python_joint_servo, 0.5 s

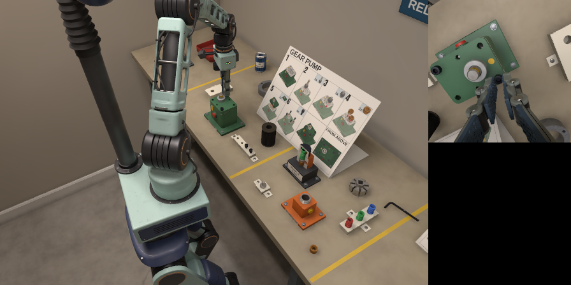R joints -54 31 -6 97 4 52 52, 357 390 983, 0 0 -100, 10 100 0, 12. Torso joints 382. Base. Camera -48 -648 1805, 22 67 -71, 93 -37 -6
arm.servo_j([-0.950, 0.533, -0.106, 1.701, 0.077, 0.912, 0.907])
arm.gripper.move(0.012)
torso.move(0.382)
base.move(0.000, 0.000, 0.000)

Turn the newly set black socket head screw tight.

arm.servo_j([-0.942, 0.534, -0.098, 1.698, 0.072, 0.913, 0.881])
arm.gripper.move(0.027)
